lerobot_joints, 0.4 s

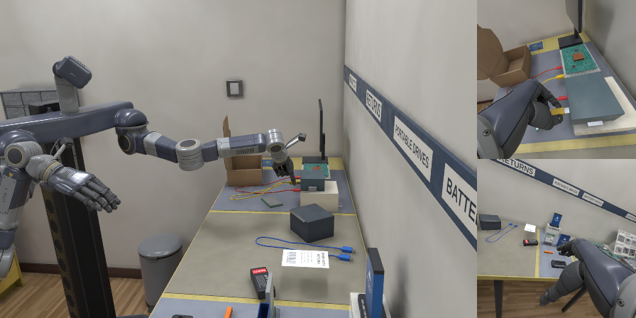R joints 43 59 -30 122 58 -99 35, 465 -163 261, 24 38 -89, 94 13 31, 96, tips 15 -12 123, 21 106 124, 4 106 125, -13 107 122, -28 104 102. L joints 7 87 79 37 -115 -77 103, 578 584 113, 30 22 -93, 71 -70 6, 3, tips 10 -32 125, 17 -57 127, 7 -44 68, -10 -42 60, -21 -40 54. Torso joints 562. Base. Camera 1359 -616 656, -63 71 -30, 76 65 -6
{"right_j1.pos": 43.0, "right_j2.pos": 58.6, "right_j3.pos": -29.9, "right_j4.pos": 122.1, "right_j5.pos": 57.9, "right_j6.pos": -99.0, "right_j7.pos": 34.7, "right_grip.pos": 100, "right_thumb_x.pos": 15.0, "right_thumb_y.pos": -12.0, "right_thumb_z.pos": 123.1, "right_index_x.pos": 21.1, "right_index_y.pos": 105.6, "right_index_z.pos": 124.2, "right_middle_x.pos": 4.0, "right_middle_y.pos": 106.3, "right_middle_z.pos": 125.3, "right_ring_x.pos": -12.5, "right_ring_y.pos": 106.7, "right_ring_z.pos": 121.6, "right_little_x.pos": -28.1, "right_little_y.pos": 104.4, "right_little_z.pos": 102.2, "left_j1.pos": 7.4, "left_j2.pos": 86.7, "left_j3.pos": 79.1, "left_j4.pos": 36.5, "left_j5.pos": -114.8, "left_j6.pos": -77.1, "left_j7.pos": 102.7, "left_grip.pos": 3, "left_thumb_x.pos": 10.2, "left_thumb_y.pos": -32.1, "left_thumb_z.pos": 125.0, "left_index_x.pos": 16.6, "left_index_y.pos": -56.9, "left_index_z.pos": 126.6, "left_middle_x.pos": 6.8, "left_middle_y.pos": -44.0, "left_middle_z.pos": 67.8, "left_ring_x.pos": -9.6, "left_ring_y.pos": -41.7, "left_ring_z.pos": 59.8, "left_little_x.pos": -21.5, "left_little_y.pos": -40.4, "left_little_z.pos": 54.3, "t1.pos": 561.9, "forward.pos": 0.0, "left.pos": 0.0, "turn_left.pos": 0.0}

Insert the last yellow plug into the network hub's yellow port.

{"right_j1.pos": 43.0, "right_j2.pos": 58.6, "right_j3.pos": -30.0, "right_j4.pos": 122.0, "right_j5.pos": 57.9, "right_j6.pos": -98.9, "right_j7.pos": 34.6, "right_grip.pos": 100, "right_thumb_x.pos": 14.9, "right_thumb_y.pos": -12.0, "right_thumb_z.pos": 123.1, "right_index_x.pos": 21.1, "right_index_y.pos": 105.6, "right_index_z.pos": 124.3, "right_middle_x.pos": 3.9, "right_middle_y.pos": 106.3, "right_middle_z.pos": 125.3, "right_ring_x.pos": -12.6, "right_ring_y.pos": 106.7, "right_ring_z.pos": 121.6, "right_little_x.pos": -28.2, "right_little_y.pos": 104.3, "right_little_z.pos": 102.2, "left_j1.pos": 8.7, "left_j2.pos": 86.9, "left_j3.pos": 78.7, "left_j4.pos": 33.7, "left_j5.pos": -114.9, "left_j6.pos": -77.7, "left_j7.pos": 103.9, "left_grip.pos": 0, "left_thumb_x.pos": 12.8, "left_thumb_y.pos": -43.2, "left_thumb_z.pos": 121.9, "left_index_x.pos": 17.9, "left_index_y.pos": -47.4, "left_index_z.pos": 123.7, "left_middle_x.pos": 6.8, "left_middle_y.pos": -44.0, "left_middle_z.pos": 67.3, "left_ring_x.pos": -9.7, "left_ring_y.pos": -41.7, "left_ring_z.pos": 59.8, "left_little_x.pos": -21.2, "left_little_y.pos": -40.4, "left_little_z.pos": 54.4, "t1.pos": 561.9, "forward.pos": -0.1, "left.pos": 0.0, "turn_left.pos": 0.0}
